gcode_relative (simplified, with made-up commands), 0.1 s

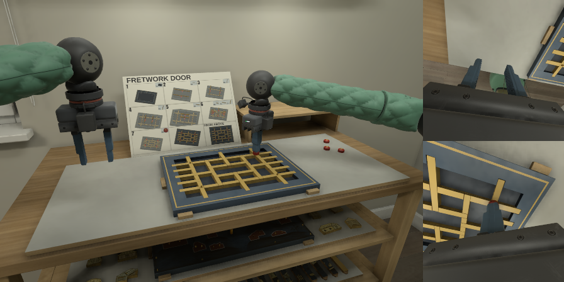R 783 -115 57, 1 0 -100, 49 -87 0, 0. L 644 351 156, 0 0 -100, -1 -100 0, 45. Base. Camera 65 253 416, 88 -26 -39, -29 -96 -1

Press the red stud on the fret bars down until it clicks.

G4 P0
